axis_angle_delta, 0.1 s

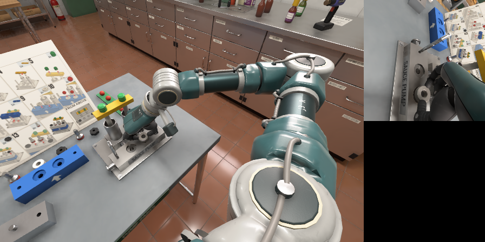R 423 -211 894, 13 -17 -98, 51 86 -8, 15, tips 17 25 107, 17 67 108, 6 45 63, -10 43 56, -22 42 51. Base. Head -47 49. Camera 106 -62 1346, 45 -48 -75, -73 -69 0

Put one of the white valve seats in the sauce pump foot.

position: 0.0 0.0 0.1; rotation: 0.37 0.93 0.00 1.2; gripper: 0.1; thumb: 0.0 0.4 -0.3; index: 0.1 -0.7 -0.3; middle: 0.0 0.0 0.1; ring: 0.0 -0.1 0.0; little: 0.0 0.0 0.0
base: 0.0 0.0 0.0
